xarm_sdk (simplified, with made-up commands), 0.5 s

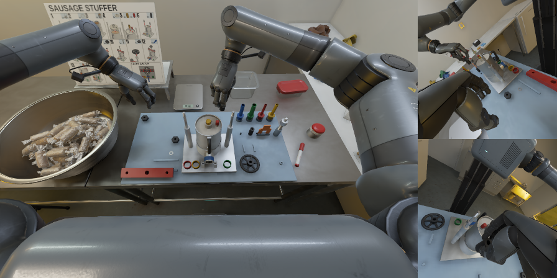R 533 -59 249, 0 0 -100, -87 49 0, 13, tips 17 31 123, 25 60 125, 6 60 124, -14 42 56. L 545 259 233, -1 0 -100, 16 99 0, 50, tips 17 -13 124, 27 -80 125, 6 -80 124, -13 -40 66. Base. Head 0 58. Camera 119 -1 655, 52 0 -85, -1 -100 0
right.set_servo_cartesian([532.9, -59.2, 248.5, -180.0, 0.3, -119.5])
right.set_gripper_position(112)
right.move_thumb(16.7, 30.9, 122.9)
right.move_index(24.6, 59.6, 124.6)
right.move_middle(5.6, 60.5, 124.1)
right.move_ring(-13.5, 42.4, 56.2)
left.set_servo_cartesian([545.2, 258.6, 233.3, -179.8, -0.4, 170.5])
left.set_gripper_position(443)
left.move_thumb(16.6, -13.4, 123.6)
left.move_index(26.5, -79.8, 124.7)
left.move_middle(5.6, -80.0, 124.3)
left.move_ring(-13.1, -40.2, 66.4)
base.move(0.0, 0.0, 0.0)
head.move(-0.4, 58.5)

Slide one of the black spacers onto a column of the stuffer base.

right.set_servo_cartesian([494.6, 22.3, 319.0, -180.1, 0.3, -119.5])
right.set_gripper_position(0)
right.move_thumb(18.6, 45.4, 118.7)
right.move_index(23.7, 52.0, 122.1)
right.move_middle(5.6, 54.4, 121.8)
right.move_ring(-13.4, 42.4, 56.1)
left.set_servo_cartesian([545.1, 258.7, 233.2, -179.8, -0.4, 170.5])
left.set_gripper_position(446)
left.move_thumb(16.8, -13.2, 123.5)
left.move_index(26.5, -79.9, 124.7)
left.move_middle(5.6, -80.5, 124.2)
left.move_ring(-13.1, -39.8, 66.4)
